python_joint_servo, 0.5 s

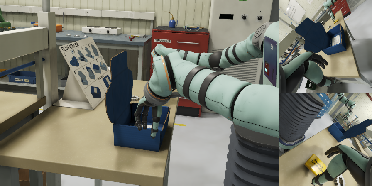R joints 40 53 -10 62 131 -121 -50, 502 -403 842, -1 0 -100, -2 100 0, 71, tips 12 -3 104, 18 81 105, 3 81 105. L joints 28 81 -19 123 106 -67 10, 431 270 941, 1 0 -100, -64 77 0, 40, tips 12 -13 105, 18 -66 105, 3 -66 105. Torso joints 231. Base. Camera 317 976 1255, 19 -94 -29, -98 -21 4
right.servo_j([0.703, 0.920, -0.174, 1.074, 2.288, -2.119, -0.867])
right.gripper.move(0.071)
right.move_thumb(0.012, -0.003, 0.104)
right.move_index(0.018, 0.081, 0.105)
right.move_middle(0.003, 0.081, 0.105)
left.servo_j([0.484, 1.412, -0.335, 2.138, 1.849, -1.161, 0.168])
left.gripper.move(0.040)
left.move_thumb(0.012, -0.013, 0.105)
left.move_index(0.018, -0.066, 0.105)
left.move_middle(0.003, -0.066, 0.105)
torso.move(0.231)
base.move(0.000, 0.000, 0.000)

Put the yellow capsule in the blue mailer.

right.servo_j([0.696, 0.888, -0.171, 1.037, 2.245, -2.100, -0.922])
left.servo_j([0.486, 1.411, -0.336, 2.138, 1.848, -1.162, 0.169])
left.move_index(0.018, -0.065, 0.106)
